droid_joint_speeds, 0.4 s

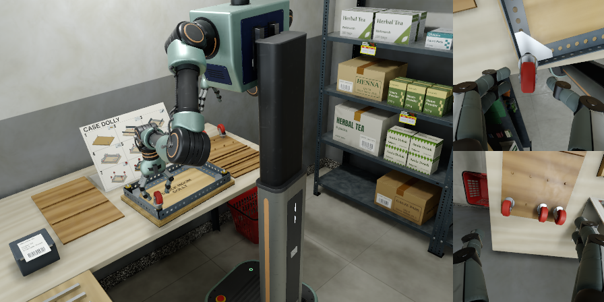R joints 20 10 89 10 -109 -90, 514 -299 221, 0 0 -100, 0 100 0, 126, tips 0 -75 146, 12 74 147, -12 74 147. L joints -41 33 127 25 -82 85, 215 323 136, 0 0 -100, -41 -91 0, 52, tips 0 35 145, 12 -34 147, -12 -34 146. Torso joints 917. Base. Camera -766 1022 895, 59 -66 -46, -76 -65 -6

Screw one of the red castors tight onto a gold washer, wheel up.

[0.00, 0.00, 0.00, 0.00, 0.00, 0.00, 0.00, 0.000, 0.000, 0.000, 0.000, 0.000, 0.000, 0.000, 0.000, 0.000, 0.00, 0.05, 0.00, 0.04, 0.01, -0.02, 0.81, 0.000, -0.039, 0.000, 0.000, 0.042, 0.000, 0.000, 0.038, 0.000, 0.000, 0.000, 0.000, 0.000]
